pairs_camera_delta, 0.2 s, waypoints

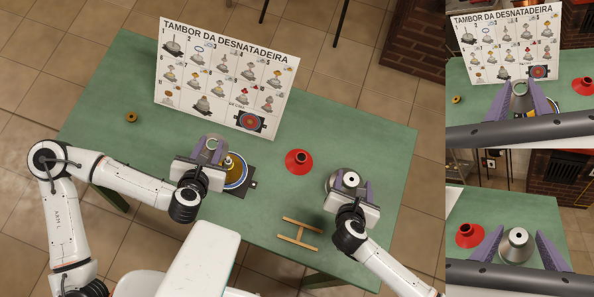R 368 90 1127, 31 -43 85, 91 38 -14, 70. L -29 -14 1066, 20 -52 83, 97 23 -9, 36. Camera 1210, 0 -36 -93

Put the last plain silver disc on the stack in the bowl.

R: position x=+0 y=+0 z=+0 rotation rx=+0.0 ry=-0.1 rz=-0.1 | L: position x=+36 y=+24 z=+5 rotation rx=+0.0 ry=-1.6 rz=-4.2 grip=-10
